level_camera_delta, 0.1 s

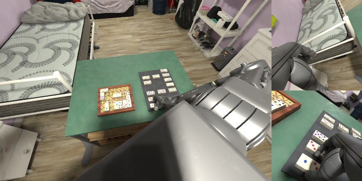R 131 653 317, -19 98 -3, -14 1 99, 22, tips 13 15 104, 13 63 105, 5 36 63, -9 34 55, -18 33 50. L -517 282 37, 0 100 0, 57 0 -82, 81, tips 13 10 103, 18 -89 104, 3 -90 105, -11 -90 102, -24 -88 86. Base. Head -35 57. Camera 1417, 0 84 55, 100 0 0

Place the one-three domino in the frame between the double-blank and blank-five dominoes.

R501514500501500500496t500504500i500497500m501500500r500500500l501500500 L500500500 B500500500
